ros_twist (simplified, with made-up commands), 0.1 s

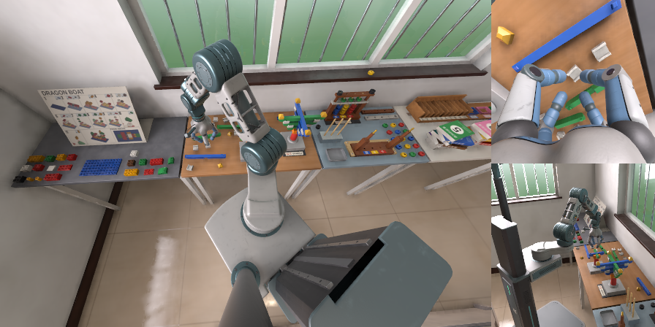R 560 -29 813, 0 0 -100, 94 -34 0, 39, tips 0 -29 157, 29 0 157, 0 29 157, -29 0 158. Base. Head -36 61. Camera -7 125 1529, 39 -29 -88, -59 -80 0

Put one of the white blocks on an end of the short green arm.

twist: {linear: {x: 0.000, y: -0.004, z: -0.078}, angular: {x: 0.00, y: 0.00, z: 0.00}}
gripper: {position: 0.039}
thumb: {thumb_x: 0.000, thumb_y: 0.000, thumb_z: 0.000}
index: {index_x: 0.000, index_y: 0.000, index_z: 0.000}
middle: {middle_x: 0.000, middle_y: 0.000, middle_z: 0.000}
ring: {ring_x: 0.000, ring_y: 0.000, ring_z: 0.000}
cmd_vel: {linear: {x: 0.000, y: 0.000}, angular: {z: 0.00}}
head: {pan: 0.00, tilt: 0.00}
